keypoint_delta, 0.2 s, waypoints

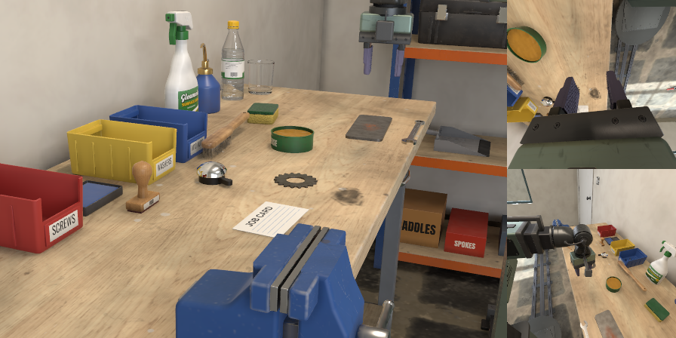R 255 205 1258, 0 100 1, 97 0 -26, 47. Camera 393, 1 31 95, 100 -2 0

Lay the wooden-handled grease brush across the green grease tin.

R484500449500500496501500502
